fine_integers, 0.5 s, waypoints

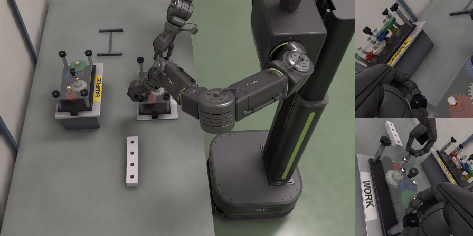R 442 -85 94, -1 0 -100, 77 64 0, 16, tips 11 25 104, 21 53 105, 3 55 104, -8 34 53, -17 33 48. L 535 102 95, 0 1 -100, -96 29 0, 17, tips 14 -24 104, 19 -56 105, 5 -53 105, -8 -34 53, -17 -33 47. Base. Camera 457 1000 1173, -3 -60 -80, -100 5 0
44222,-8540,9449,-13250,-28366,-6,1606,1095,2526,10390,2140,5274,10481,341,5511,10440,-819,3375,5280,-1749,3315,4772,53527,10222,9472,-18674,25229,74,1745,1429,-2445,10404,1932,-5571,10480,475,-5329,10471,-848,-3378,5251,-1743,-3280,4741,0,0,0

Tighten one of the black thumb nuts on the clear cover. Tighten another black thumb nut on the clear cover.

44325,-8310,9487,-17753,-25828,-33,61,1869,6218,8382,1716,3402,9689,410,3820,9624,-813,3368,4960,-1747,3318,4474,53678,10368,9502,-14397,27958,13,183,1536,-5952,8608,1740,-3660,9812,477,-3693,9650,-836,-3364,4870,-1763,-3386,4369,-7,-20,-4
